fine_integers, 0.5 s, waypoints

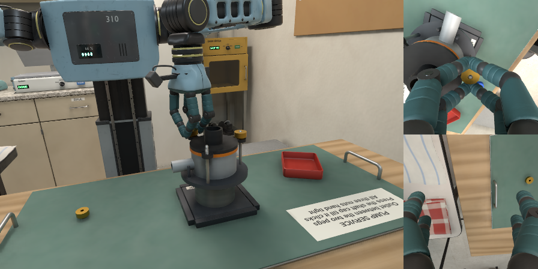R 470 -234 242, 0 0 -100, 0 100 0, 112, tips 19 -66 131, 19 66 131, -19 66 131, -19 -66 131. L 453 207 156, 0 0 -100, -86 -50 0, 0, tips 19 2 129, 19 -5 131, -19 -3 130, -19 3 129. Base. Camera 966 146 322, -93 15 -33, 17 98 -4
47041,-23372,24246,2,-31396,16,11170,1857,-6586,13115,1857,6570,13121,-1857,6570,13121,-1857,-6570,13121,45321,20737,15574,-27234,15660,61,0,1909,174,12901,1857,-506,13068,-1857,-321,12982,-1857,296,12924,0,0,0

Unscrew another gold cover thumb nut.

47052,-23358,24251,2,-31393,-4,11170,1857,-6583,13116,1857,6567,13122,-1857,6567,13122,-1857,-6567,13122,45345,20757,15621,-31283,-2892,-10,0,1865,-2801,10527,1857,3838,8743,-1857,3774,8785,-1857,-3741,8849,-24,1,3
